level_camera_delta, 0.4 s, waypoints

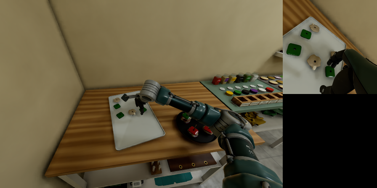R -9 447 442, 1 100 -1, -28 1 96, 55, tips 15 11 124, 23 82 125, 6 82 125, -10 40 66, -21 39 59. Base. Head -14 37. Camera 1373, 0 61 79, 100 0 0

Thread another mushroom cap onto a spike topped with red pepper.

R450510521501505500499t500500500i500500500m500499500r500500500l500500500 B500500500
